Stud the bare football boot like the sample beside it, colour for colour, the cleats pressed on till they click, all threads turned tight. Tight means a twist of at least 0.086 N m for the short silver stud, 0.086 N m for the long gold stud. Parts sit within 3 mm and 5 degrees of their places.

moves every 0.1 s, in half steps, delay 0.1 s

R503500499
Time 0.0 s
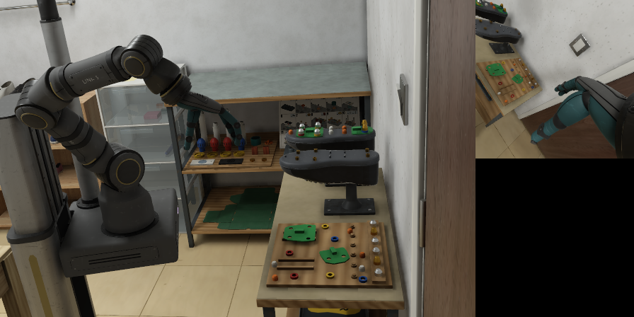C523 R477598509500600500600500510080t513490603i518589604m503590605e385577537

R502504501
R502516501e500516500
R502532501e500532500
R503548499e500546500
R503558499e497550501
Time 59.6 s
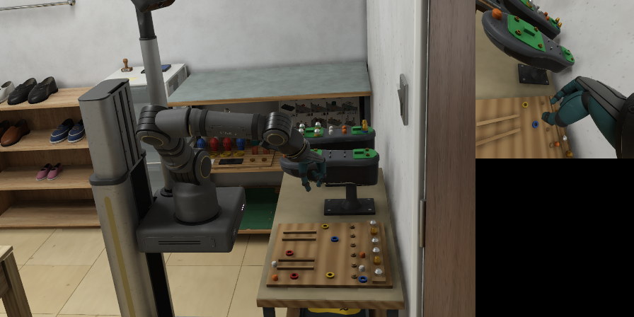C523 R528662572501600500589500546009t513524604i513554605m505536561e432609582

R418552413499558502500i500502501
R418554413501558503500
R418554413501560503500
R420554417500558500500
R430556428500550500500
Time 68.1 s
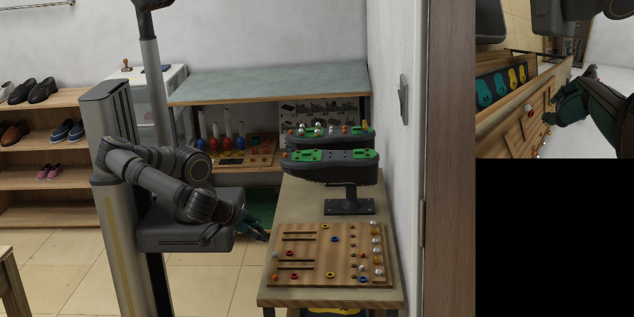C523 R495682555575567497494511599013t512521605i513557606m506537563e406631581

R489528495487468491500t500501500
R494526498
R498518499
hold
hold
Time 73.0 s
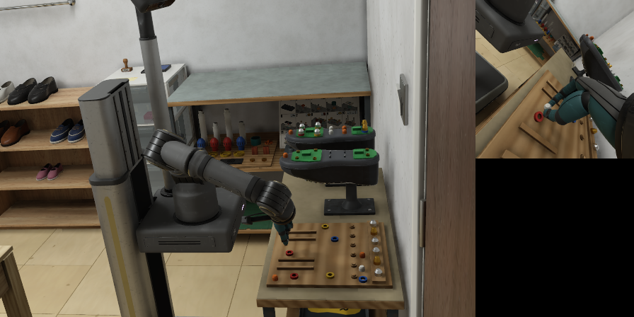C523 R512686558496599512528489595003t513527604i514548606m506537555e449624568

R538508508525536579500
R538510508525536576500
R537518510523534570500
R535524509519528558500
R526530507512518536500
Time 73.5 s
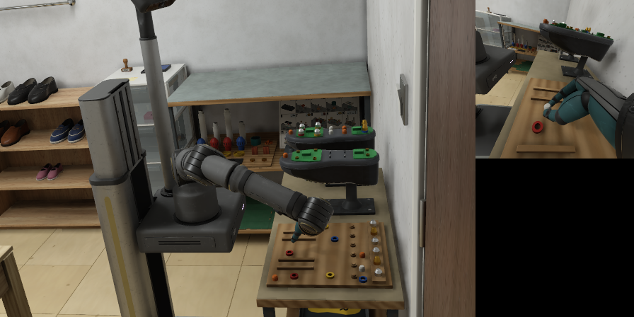C523 R519688560449578538557498582003t513527604i514548606m506537555e470639566

R518530505505508518500
R508522503
hold
hold
hold
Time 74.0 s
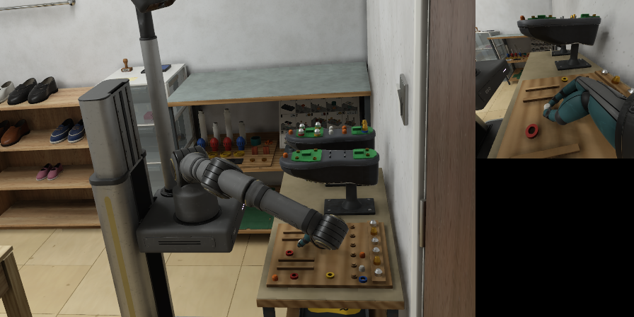C523 R522692562443569543562502579003t513527604i514548606m506537555e474644566

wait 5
R499500502
hold
hold
hold
hold
R499498502497500493500
R498498503493500488500e481472500
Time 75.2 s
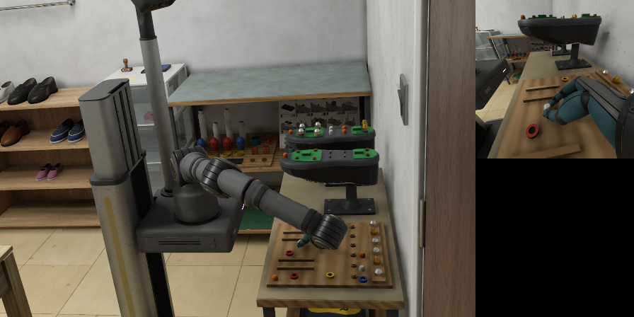C523 R522692562443570543562502579003t513527604i514548606m506537555e474643566

R496500502491500485500
R499502502491500485500
R500506500
R500506500
R500506500
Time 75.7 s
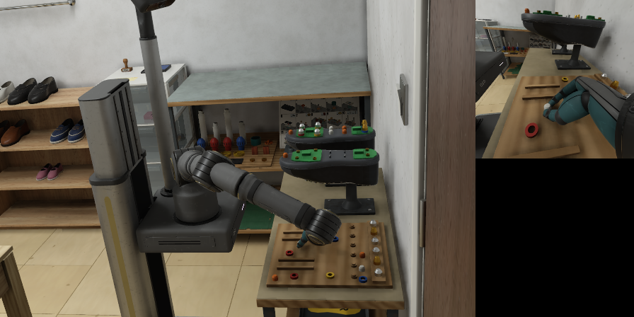C523 R521693562450577539562500579003t513527604i514548606m506537555e470638566

R500506500
hold
hold
hold
Rt500505499i500496499
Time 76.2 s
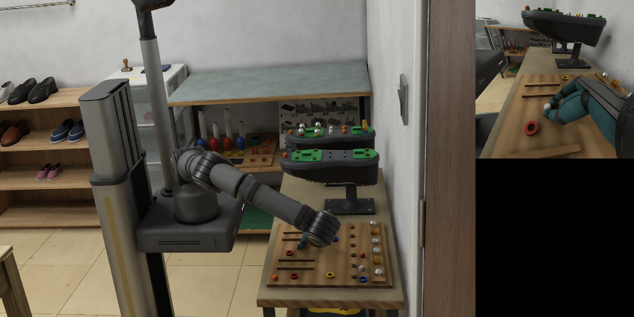C523 R521694562450577539562500579002t514527604i514548606m506537555e470639565

Rt500502500i500499500
Rt500499500i500501500
Rt500499500i500501500
Rt500498500i500502500
Rt500497500i500503500
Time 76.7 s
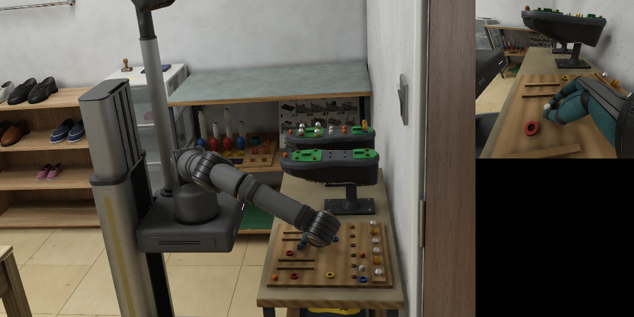C523 R521694562450577539562500579004t514526604i514550606m506537555e470639565

Rt500494500i500507500m500500501
Rt499494500i499508500m500499503
Rt499494500i499507499m500498504
Rt499495500i499505499
Rt499496500m500499503
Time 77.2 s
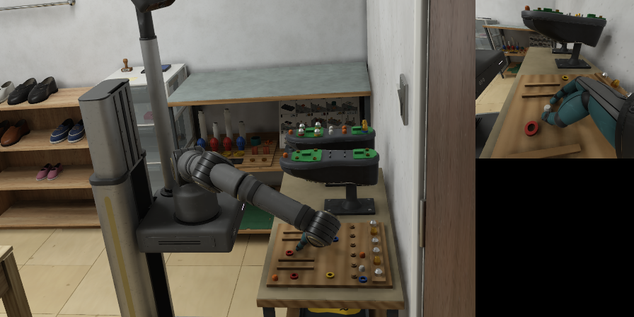C523 R521694562450577539562500579013t513521604i513556605m506536558e470639565

Ri500500501m499501504
R501498498t498497500i500498500
R504492498t498498500i500498500
R507486497t500501500i500499500m500501501
R509472494t501506499i501495499m500501500
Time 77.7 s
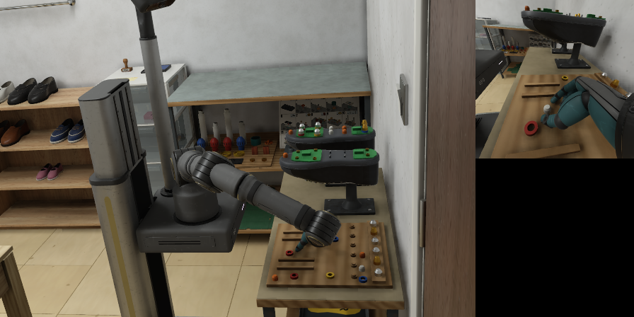C523 R522693562450577539562500579017t512517604i513558605m505536562e470639566

R511462490t501512498i501490498m500500498
R510456492t501503500i500499500m500501500
R509458494t500501500i500499500m501500500
R505470496t500497501i499505501m500500501
R503486499
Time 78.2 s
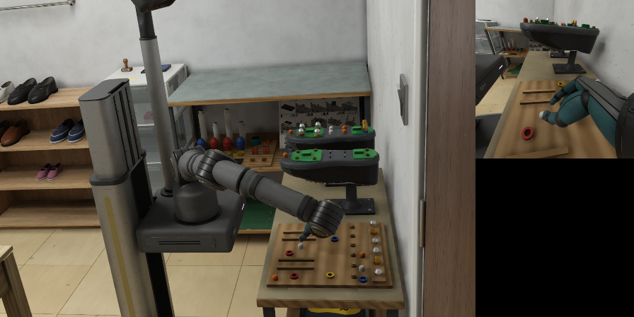C523 R524685560450577539562500579009t513523604i513554605m505537562e472638567

Rt500499501
hold
hold
R496490502493510496500
R491482506486522493500
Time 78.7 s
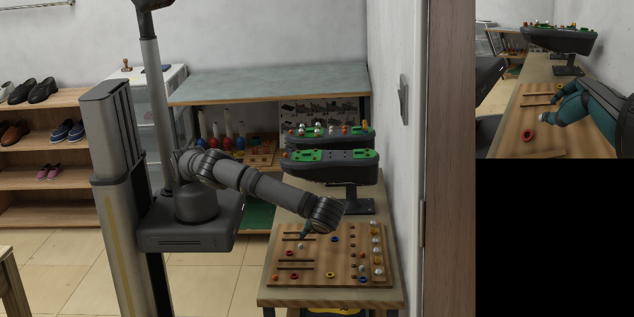C523 R524684560451578539563500578012t513522605i513556605m505536562e471637567

R487478508473540487500e405416510
R486482510463554483500
R486486510457562482500
R485488512455564480500
R487496513455564480500
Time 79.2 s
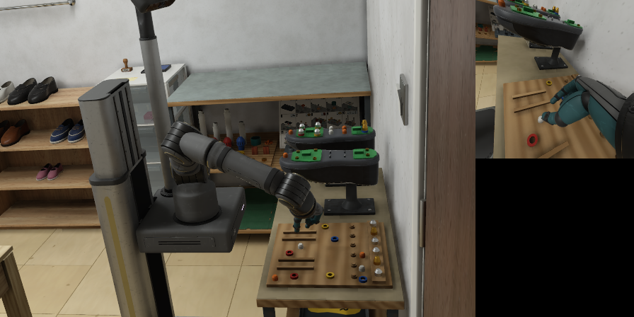C523 R522680562476592530588508546012t513522605i513556605m505536562e449615574

R488502511455564480500
R491510511455566480500
R493514507457562482500
R494522506468546486500e495456585
R496524502481528492500e503478547
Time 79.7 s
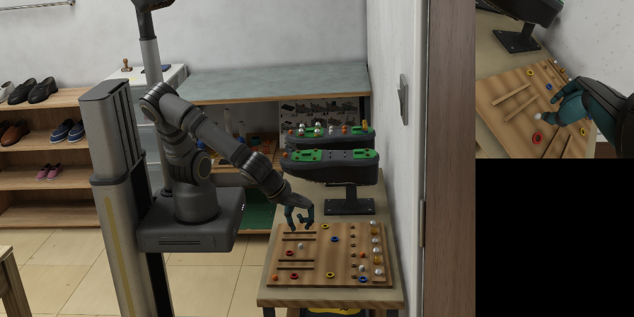C523 R520682563498600504600502499012t513522605i513556605m505536562e439598598

R500518500491514496500e503492517
hold
R500502500
hold
hold
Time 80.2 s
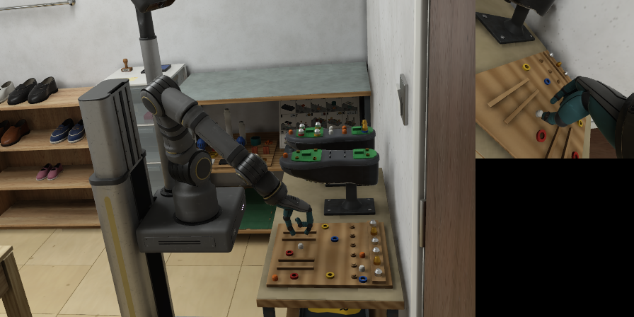C523 R520685563500600500600500492012t513522605i513556605m505536562e439597601

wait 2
R502510497
R501520496
R501532496
R499534497
R501534498
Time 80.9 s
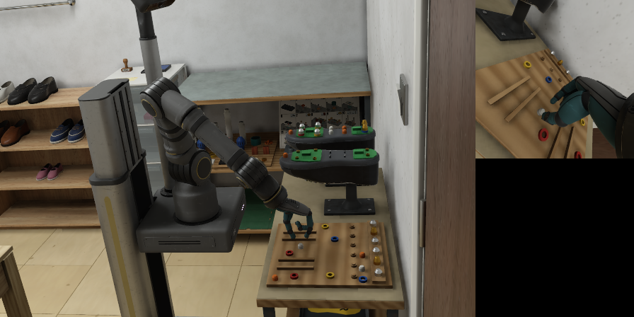C523 R520689562500600500600500492012t513522605i513556605m505536562e439598597

R501528498
R501520498
R500514500
hold
hold
